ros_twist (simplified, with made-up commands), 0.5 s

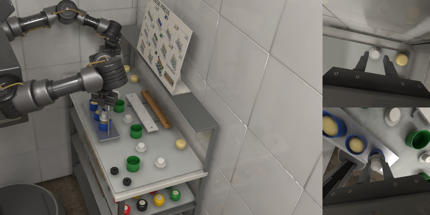R 467 -171 112, 0 0 -100, 72 -69 0, 29. L 668 284 97, 3 37 -93, 100 -9 0, 42. Base. Camera -50 -1458 1219, 43 67 -60, 88 -47 9

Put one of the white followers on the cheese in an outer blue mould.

right_twist: {linear: {x: -0.001, y: 0.000, z: 0.001}, angular: {x: 0.00, y: 0.00, z: -0.02}}
right_gripper: {position: 0.026}
left_twist: {linear: {x: 0.003, y: 0.006, z: -0.036}, angular: {x: 0.00, y: 0.00, z: 0.03}}
left_gripper: {position: 0.042}
cmd_vel: {linear: {x: 0.000, y: 0.000}, angular: {z: 0.000}}
